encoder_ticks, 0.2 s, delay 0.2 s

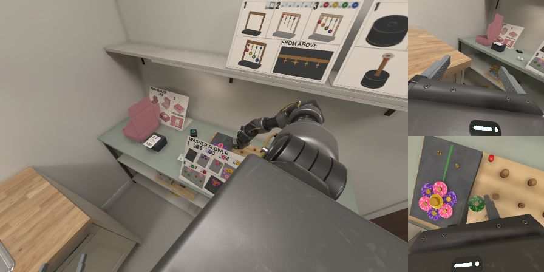R joints 9 79 -54 86 -25 -25 -52, 357 -686 88, 30 -30 -91, -70 -71 0, 36. L joints 15 51 -75 93 38 13 -136, 489 256 162, 82 -57 -7, -58 -81 -5, 110. Torso joints 945. Base. Head -48 45. Camera 104 -60 823, 47 -53 -71, -74 -67 0
2156,2944,1429,3031,1762,1762,1457,36,2216,2628,1196,3108,2476,2200,505,110,945,0,0,2048,1502,2560

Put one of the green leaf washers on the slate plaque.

2349,2804,1473,2751,1603,1801,1348,30,2216,2628,1196,3107,2476,2201,505,110,945,0,0,2048,1502,2560
